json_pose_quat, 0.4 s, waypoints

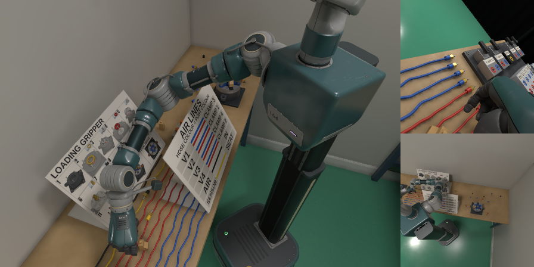R 567 -12 90, 0 0 -100, 36 93 0, 20, tips 15 22 124, 15 71 126, 7 44 74, -10 41 66, -22 39 60. Base. Camera 538 338 884, -33 -60 -73, -88 48 0
{"arm": {"position": [0.567, -0.012, 0.090], "rotation": [0.003, 0.184, 0.983, -0.001], "gripper": 0.020, "thumb": [0.015, 0.022, 0.124], "index": [0.015, 0.071, 0.126], "middle": [0.007, 0.044, 0.074], "ring": [-0.010, 0.041, 0.066], "little": [-0.022, 0.039, 0.060]}, "base": [0.000, 0.000, 0.000]}

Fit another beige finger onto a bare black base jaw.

{"arm": {"position": [0.551, -0.024, 0.042], "rotation": [0.004, 0.217, 0.976, 0.002], "gripper": 0.015, "thumb": [0.015, 0.026, 0.124], "index": [0.015, 0.067, 0.126], "ring": [-0.010, 0.041, 0.065], "little": [-0.021, 0.039, 0.060]}}
